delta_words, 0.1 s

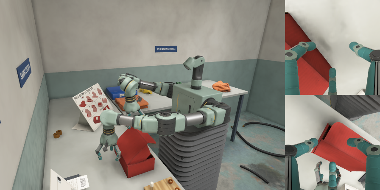R -46 495 920, 10 99 11, 46 5 -89, 73, tips 0 -45 147, 39 22 146, -39 22 147. L -171 624 788, -3 100 7, -88 1 -47, 84, tips 0 50 147, 43 -25 147, -43 -25 147. Base. Camera 701, 0 33 94, 100 -2 0

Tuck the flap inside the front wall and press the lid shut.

R right 6 down 22 away 2 cw 1 open 1t500500500i501500500m499500500 L right 4 down 21 away 10 tipnear 1 cw 3 open 4t500502500i501500500m497499500 B500500500
